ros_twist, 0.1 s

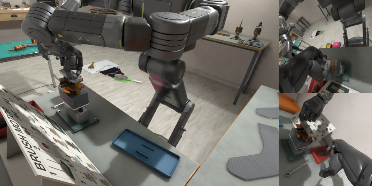R 436 -246 1021, 25 17 -95, 78 54 31, 33, tips 15 13 109, 15 80 110, 7 43 74, -10 40 66, -22 39 59. L 446 -30 1024, 1 0 -100, 79 62 0, 3, tips 17 -33 107, 19 -56 108, 6 -45 63, -10 -43 57, -22 -41 52. Base. Camera 694 490 1303, -64 -56 -52, -69 72 6

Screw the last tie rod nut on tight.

right_twist: {linear: {x: 0.000, y: 0.000, z: 0.000}, angular: {x: 0.00, y: 0.00, z: 0.00}}
right_gripper: {position: 0.034}
right_thumb: {thumb_x: 0.000, thumb_y: 0.000, thumb_z: 0.000}
right_index: {index_x: 0.000, index_y: 0.000, index_z: 0.000}
right_middle: {middle_x: 0.000, middle_y: 0.000, middle_z: 0.000}
right_ring: {ring_x: 0.000, ring_y: 0.000, ring_z: 0.000}
right_little: {little_x: 0.000, little_y: 0.000, little_z: 0.000}
left_twist: {linear: {x: 0.012, y: 0.006, z: -0.005}, angular: {x: 0.01, y: 0.00, z: 1.99}}
left_gripper: {position: 0.007}
left_thumb: {thumb_x: 0.000, thumb_y: 0.000, thumb_z: 0.000}
left_index: {index_x: -0.005, index_y: -0.020, index_z: 0.000}
left_middle: {middle_x: 0.000, middle_y: 0.005, middle_z: 0.020}
left_ring: {ring_x: 0.000, ring_y: 0.000, ring_z: 0.000}
left_little: {little_x: 0.000, little_y: 0.000, little_z: 0.000}
cmd_vel: {linear: {x: 0.000, y: 0.000}, angular: {z: 0.00}}
